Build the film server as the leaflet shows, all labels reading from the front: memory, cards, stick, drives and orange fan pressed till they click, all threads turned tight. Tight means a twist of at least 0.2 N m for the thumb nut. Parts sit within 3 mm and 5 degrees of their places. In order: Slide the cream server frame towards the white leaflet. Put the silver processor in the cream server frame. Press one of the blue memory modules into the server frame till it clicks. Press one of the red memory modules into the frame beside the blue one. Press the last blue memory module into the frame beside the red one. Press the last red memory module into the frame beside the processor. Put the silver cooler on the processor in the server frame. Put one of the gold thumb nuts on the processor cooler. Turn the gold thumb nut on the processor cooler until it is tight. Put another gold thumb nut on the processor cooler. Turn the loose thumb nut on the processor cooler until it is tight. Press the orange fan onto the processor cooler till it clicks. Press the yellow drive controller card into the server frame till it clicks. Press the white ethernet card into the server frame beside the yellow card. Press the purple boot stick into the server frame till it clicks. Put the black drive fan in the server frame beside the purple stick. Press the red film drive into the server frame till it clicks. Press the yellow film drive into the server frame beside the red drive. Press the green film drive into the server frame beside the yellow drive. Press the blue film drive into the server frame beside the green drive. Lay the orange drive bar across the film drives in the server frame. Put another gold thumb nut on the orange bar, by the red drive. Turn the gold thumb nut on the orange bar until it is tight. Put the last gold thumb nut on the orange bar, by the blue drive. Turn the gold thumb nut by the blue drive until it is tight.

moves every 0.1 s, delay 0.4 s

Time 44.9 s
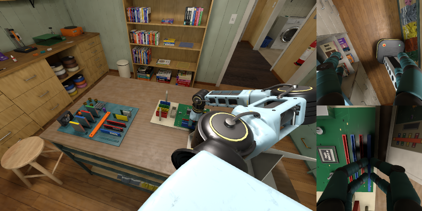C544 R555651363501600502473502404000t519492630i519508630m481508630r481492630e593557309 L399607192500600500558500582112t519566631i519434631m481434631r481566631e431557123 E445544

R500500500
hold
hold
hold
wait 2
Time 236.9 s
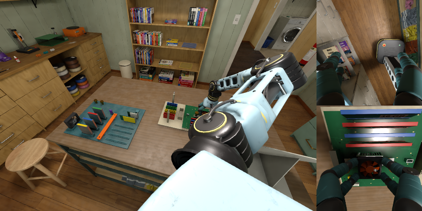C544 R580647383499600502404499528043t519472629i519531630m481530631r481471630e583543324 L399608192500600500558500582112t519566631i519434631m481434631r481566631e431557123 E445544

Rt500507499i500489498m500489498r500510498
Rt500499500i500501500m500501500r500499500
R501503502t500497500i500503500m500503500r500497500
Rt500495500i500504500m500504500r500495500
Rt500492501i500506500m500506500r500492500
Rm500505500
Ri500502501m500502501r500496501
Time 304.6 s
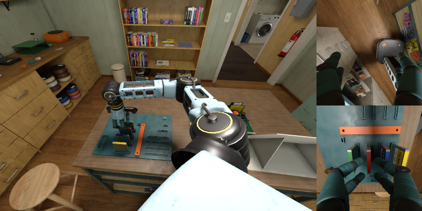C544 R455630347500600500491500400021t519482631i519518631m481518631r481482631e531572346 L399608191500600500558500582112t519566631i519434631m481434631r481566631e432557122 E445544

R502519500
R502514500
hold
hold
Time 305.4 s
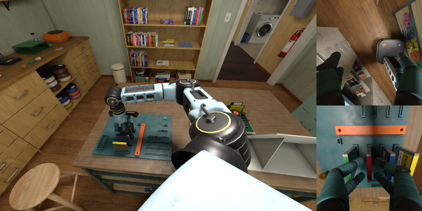C544 R455637348500600500492500400021t519482631i519518631m481518631r481482631e531575345 L399608192500600500558500582112t519566631i519434631m481434631r481566631e432556122 E445544

Rt500505500i500494500m500495500r500504500
Rt500501500i500499499m500495500r500504500
Rt500502499i500496498m500498499r500501499
Rt500512494i500481490m500483491r500516492
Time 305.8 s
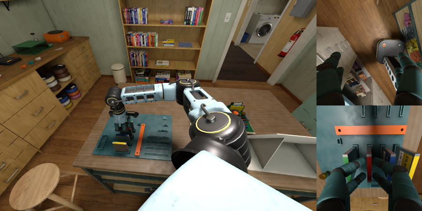C544 R455637348500600500492500400009t519487631i519512631m481513631r481486631e531575345 L399608192500600500558500582112t519566631i519434631m481434631r481566631e432557122 E445544

Rt500522488i500467479m500469480r500531481
Rt500528483i500460470m500462471r500538472
hold
hold
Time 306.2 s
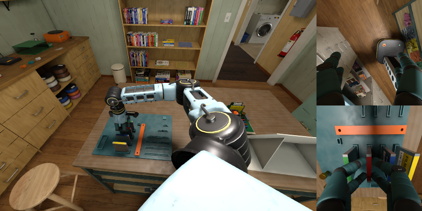C544 R455637348500600500492500400005t519489631i519510631m481510631r481488631e531575345 L399608192500600500558500582112t519566631i519434631m481434631r481566631e432556122 E445544

hold
hold
R500499499
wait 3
R501485499
R502471499
R507457501
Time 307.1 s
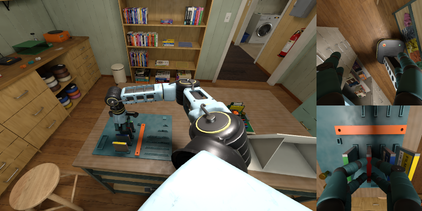C544 R455637347500600500492500400003t519490630i519509631m481509630r481490630e531575345 L399608192500600500558500582112t519566631i519434631m481434631r481566631e432556122 E445544

R514451503
R525451506
R537456509500500500500
R546462512
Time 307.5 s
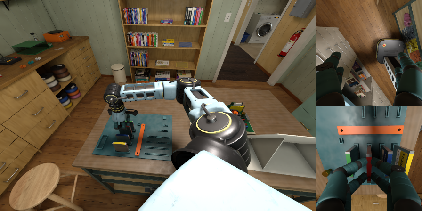C544 R456630347500600500491500400003t519490630i519509631m481509630r481490630e532572346 L399608191500600500558500582112t519566631i519434631m481434631r481566631e432556122 E445544

R551468513
R555477514
R557486514
R559493515499501499500
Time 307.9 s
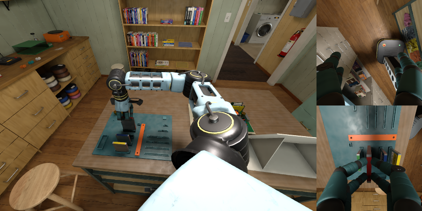C544 R466615350499600501491501400003t519490630i519509631m481509630r481490630e543566347 L399608191500600500558500582112t519566631i519434631m481434631r481566631e432556122 E445544

R560496515
R560498515
R560498515
R560498515
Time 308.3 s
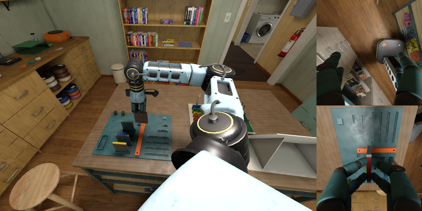C544 R484609355499600500491500400003t519490630i519509631m481509630r481490630e560557342 L399608192500600500558500582112t519566631i519434631m481434631r481566631e432556122 E445544

R560498515
R560499515e530479467
R560498516e527483467
R560498516501501499500
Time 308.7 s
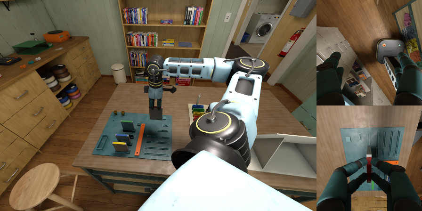C544 R504609360500600500491500400003t519490630i519509631m481509630r481490630e575547332 L399608192500600500558500582112t519566631i519434631m481434631r481566631e431556122 E445544

R560499515
R560499515
R559499514
R559498515
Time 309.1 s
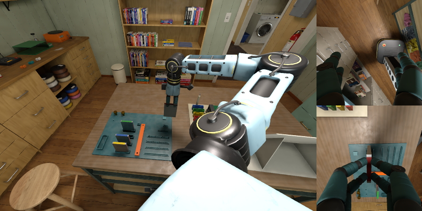C544 R524609366500600500490500400003t519490630i519509631m481509630r481490630e584541321 L399608192500600500558500582112t519566631i519434631m481434631r481566631e431556122 E445544

R559499515e510498481
R559502515
R557508514
R551520513
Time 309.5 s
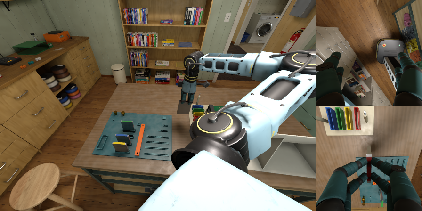C544 R543609371500600500490500401003t519490630i519509631m481509630r481490630e589537312 L399608192500600500558500582112t519566631i519434631m481434631r481566631e431556122 E445544

R543532511500501499500
R531540508
R520540505
R510528502
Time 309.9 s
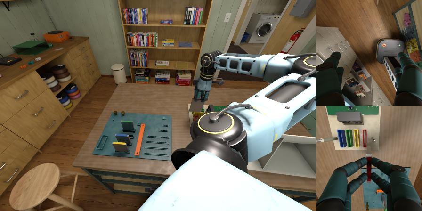C544 R562611376500600500490500401003t519490630i519509631m481509630r481490630e591537308 L399608192500600500558500582112t519566631i519434631m481434631r481566631e431556122 E445544

R504514501
hold
hold
hold
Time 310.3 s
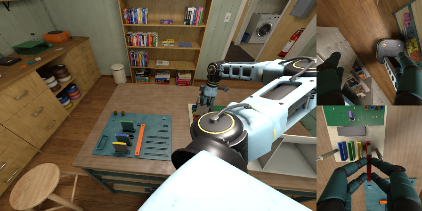C544 R571624379500600500489500401003t519490630i519509631m481509630r481490630e591540311 L399608192500600500558500582112t519566631i519434631m481434631r481566631e431556122 E445544

R500499499
hold
hold
R499499498
Re502504498
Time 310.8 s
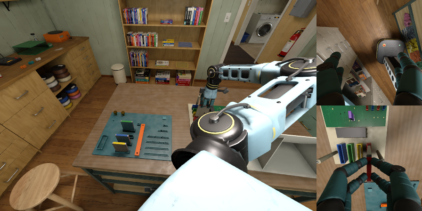C544 R571625379501600500489500401003t519490630i519509631m481509630r481490630e590540311 L399608192500600500558500582112t519566631i519434631m481434631r481566631e431556122 E445544

hold
Rt499526484r500537472
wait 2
R500500500500499500500
R501502500500499501500
